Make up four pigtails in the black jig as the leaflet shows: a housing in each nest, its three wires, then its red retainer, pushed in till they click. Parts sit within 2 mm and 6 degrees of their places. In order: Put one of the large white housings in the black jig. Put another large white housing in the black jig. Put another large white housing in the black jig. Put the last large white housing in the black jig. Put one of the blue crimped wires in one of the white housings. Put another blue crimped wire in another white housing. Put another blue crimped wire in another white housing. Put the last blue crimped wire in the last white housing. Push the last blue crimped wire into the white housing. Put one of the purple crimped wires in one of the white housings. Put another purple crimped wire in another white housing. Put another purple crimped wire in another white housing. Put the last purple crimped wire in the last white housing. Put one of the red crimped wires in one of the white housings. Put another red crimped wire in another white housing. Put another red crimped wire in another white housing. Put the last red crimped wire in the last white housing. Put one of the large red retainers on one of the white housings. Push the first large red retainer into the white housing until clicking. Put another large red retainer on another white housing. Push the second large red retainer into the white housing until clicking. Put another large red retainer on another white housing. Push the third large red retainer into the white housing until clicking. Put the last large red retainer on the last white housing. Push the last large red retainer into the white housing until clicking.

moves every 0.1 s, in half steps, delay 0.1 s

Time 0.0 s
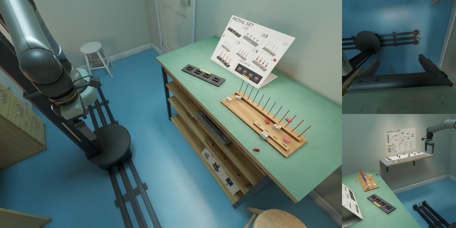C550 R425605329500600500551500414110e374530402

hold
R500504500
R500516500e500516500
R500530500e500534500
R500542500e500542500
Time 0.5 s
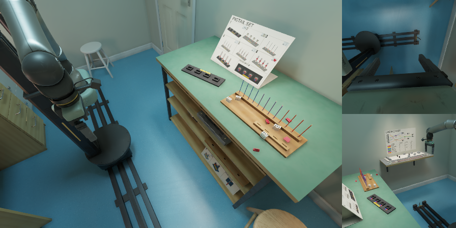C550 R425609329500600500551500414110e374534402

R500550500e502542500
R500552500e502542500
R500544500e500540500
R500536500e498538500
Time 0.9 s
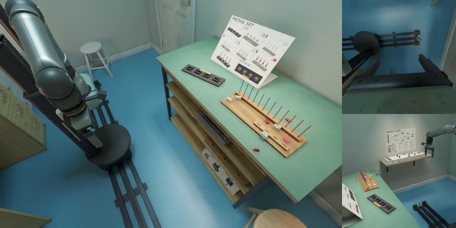C550 R425620329500600500551500414110e375543402

R500538500e500540500
R500540500e500540500
R500540500e500540500
R500538500e500540500
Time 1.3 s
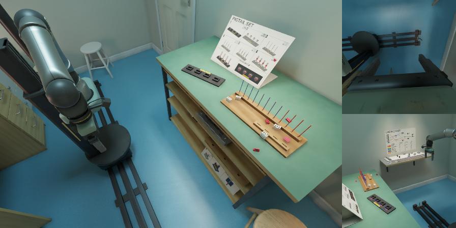C550 R425629329500600500551500414110e375552402

R500532500e498540500
R500518500e498530502
R500504500
hold
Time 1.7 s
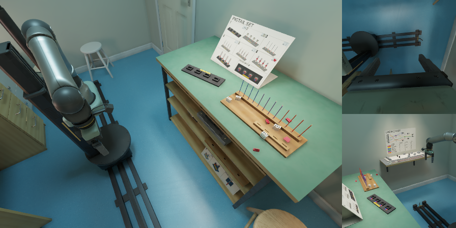C550 R425633329500600500551500414110e374558402

hold
hold
hold
B500498500
B500493500
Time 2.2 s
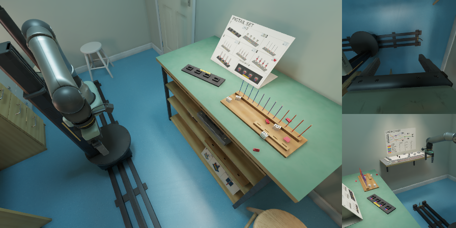C550 R425633329500600500551500414110e375558402

B500485500
B500477500
B500469500
B500462500
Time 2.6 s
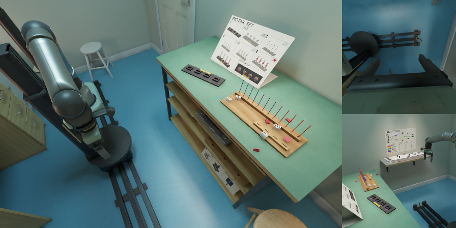C550 R429633322500600500551500414110e379558394

B500455500
B500449500
B500445500
B500440500
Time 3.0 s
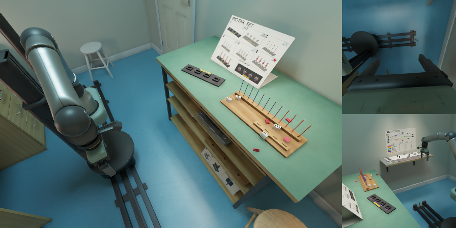C550 R440633305500600500551500414110e390558375

B500436500
B500433500
B500432500
B501431500
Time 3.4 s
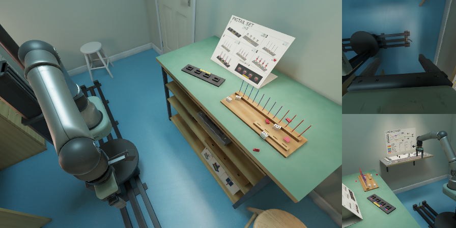C550 R454633280500600500551500414110e405558350

B501430500
B500430500
B500432499
B500435499
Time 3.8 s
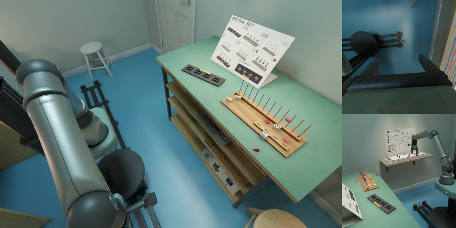C550 R470633253500600500551500414110e421558323

B500439500
B500443500
B500448500
B500453500
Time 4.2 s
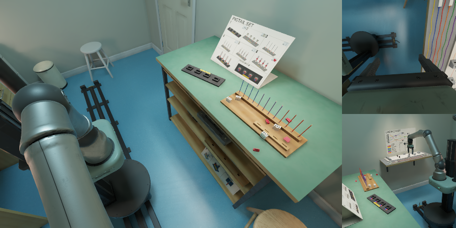C550 R483633230500600500550500414110e434558301

B500459500
B500466500
B500474500
B500482500
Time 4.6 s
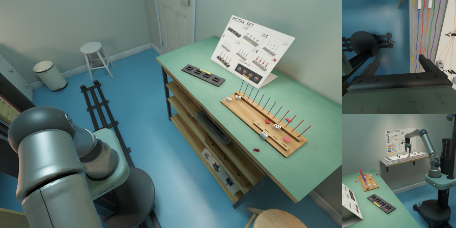C550 R492633215500600500550500414110e442558287

B500489500
hold
hold
hold
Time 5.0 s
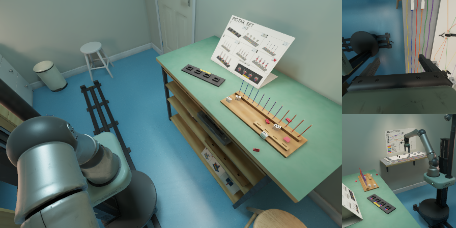C550 R494633212500600500550500414110e443558285

hold
hold
R515502519502498498500
R532504540505498495500
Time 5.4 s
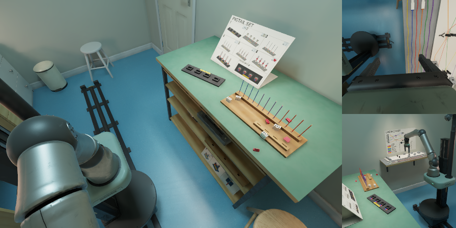C550 R495633214501600501551500414110e443558286

R549508561508496492500
R560510575510496492500
R568510583510494492500
R568510583510494490500
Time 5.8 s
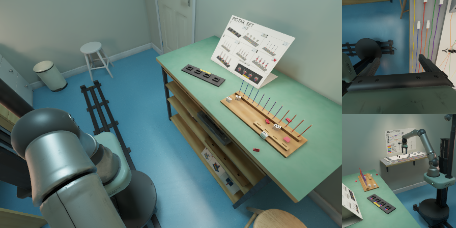C550 R508635229507599508554503416110e444557290

R566510582510494490500
R566508585512494489500
R568510583512494489500
R568510583510496490500
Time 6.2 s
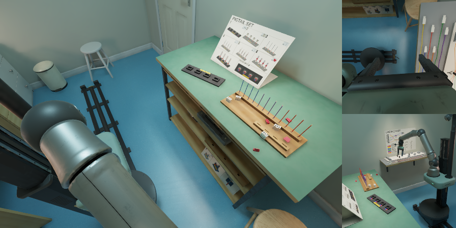C550 R523637247514598516558505419110e447556293

R568510583510496490500
R566508584512494489500
R566510584512494489500
R566510585511496487500
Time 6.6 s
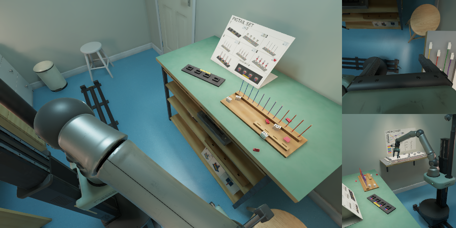C550 R538639266521595524562507421110e451557296

R568510583511496487500
R567508581511494487500
R568508583510494488500
R566508584510496488500
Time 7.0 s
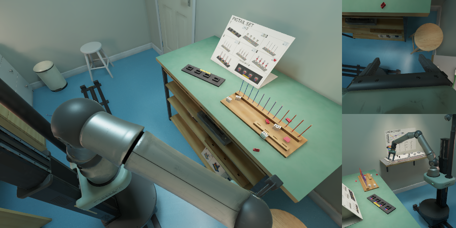C550 R553642285528590533565507425110e456560297

R566508584511496487500
R566510584511494487500
R568510583511494485500
R568510583511496485500
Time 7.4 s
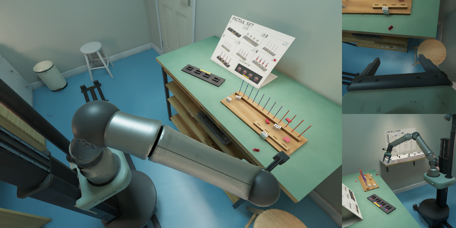C550 R568644303535584541569507428110e464564299

R566508584510496488500
R566508584510496488500
R566508584510496488500
R565508580509496486500
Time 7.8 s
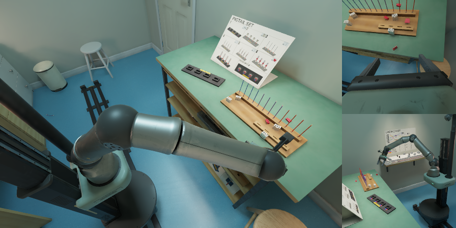C550 R582646322541577549572506431110e473571301

R567508581509498486500
R567508581510498488500
R566508584508496488500
R566508582507496486500
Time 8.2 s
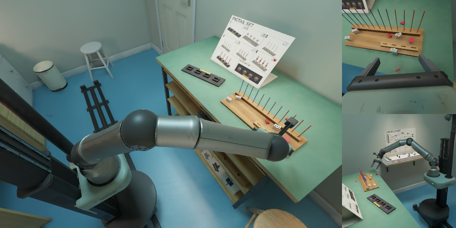C550 R597647340546570555574503433110e483581306

R565508580509496486500
R562508576510498488500
R551508560506498490500
R534504540505498493500
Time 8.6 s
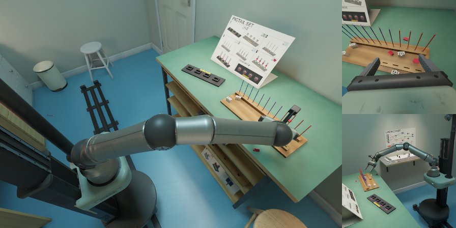C550 R610649356550563560576501435110e493593312

R516500517503500495500
R505500505
R500500500
hold
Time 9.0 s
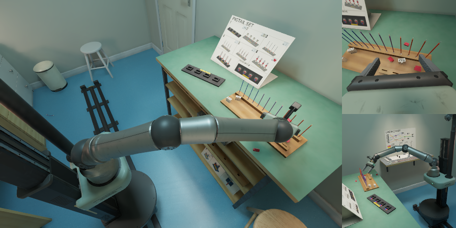C550 R612649359551561560576500435110e494595313

hold
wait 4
R509518504500500500460
R518534506500500500460
R520540508500500500460
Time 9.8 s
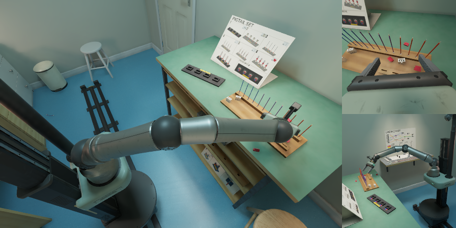C550 R614652359551561560576500435081e496599314

R516530507500500500468
R509520504
R502506502
hold
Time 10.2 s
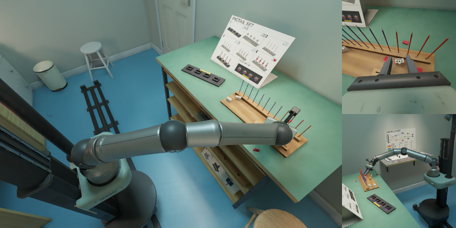C550 R616658360551561560576500435038e498604315

hold
hold
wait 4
R506516507
R509530512
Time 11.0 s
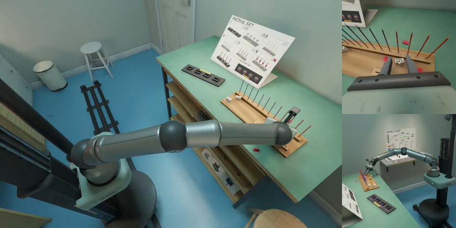C550 R617658360551561560576500435038e499605315

R509532512
R508522506
R505514505
hold
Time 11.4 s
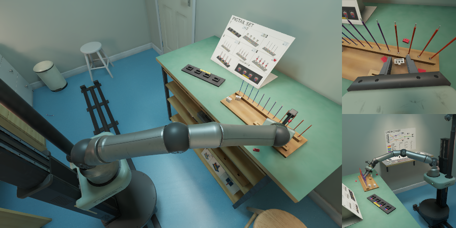C550 R618664363551561560576500435038e500610317

hold
R500500500500500500462
hold
hold
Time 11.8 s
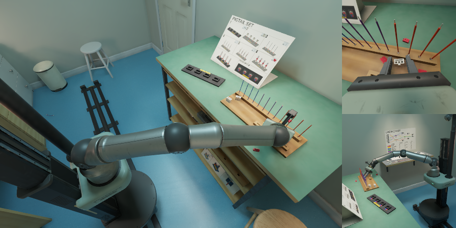C550 R618664363551561560576500435026e500610317

hold
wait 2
R492476494
R481456496
R461458527
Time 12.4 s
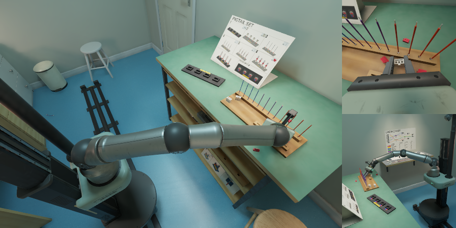C550 R617661362552561560576500435027e498604315

R446478568
R438484588
R436488588
R436490590
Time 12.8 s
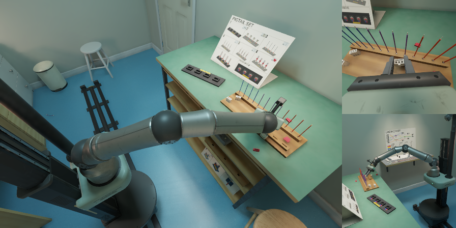C550 R605655377552561560576500435027e491590319

R436490590
R436490590
R438492590
R437494592
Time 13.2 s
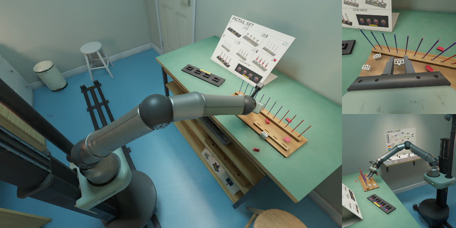C550 R591653397552561560576500435027e485581327

R436496590
R436498590
R436500590
R436500590
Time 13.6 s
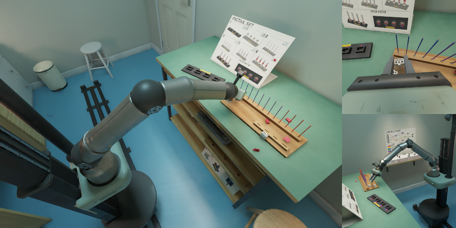C550 R577653417551561560576500435027e479577337

R436500590
R436502590
R438500590
R436500590
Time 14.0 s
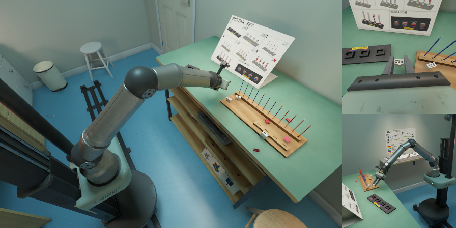C550 R563653437551561560576500435027e472574350

R436502590
R436506590
R436510590
R438512590
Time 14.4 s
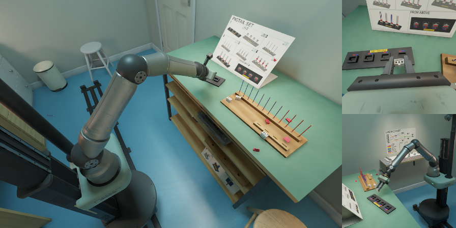C550 R549654457551561561576500435027e462575367

R438510590
R436510590e429526586
R436512590e425534585
R438510590e425542578
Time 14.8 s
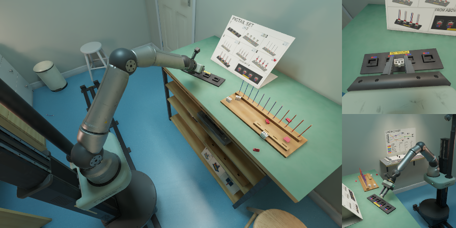C550 R535656477551561560576500435027e447581385

R441512583
R454516562
R472520539
R489514517
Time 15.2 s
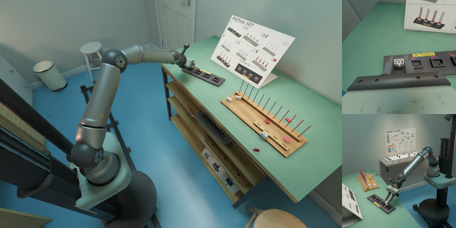C550 R524659493551561560576500435027e436590397

R497504505
hold
hold
hold
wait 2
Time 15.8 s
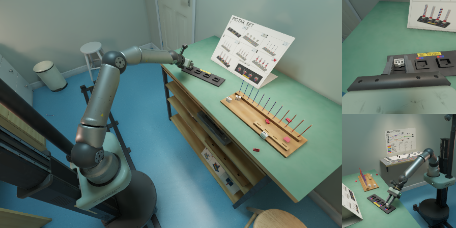C550 R523660494551561560576500435027e436590397

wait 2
R500502500
R502504500498500498500
R502508500
R498512500
R500514498
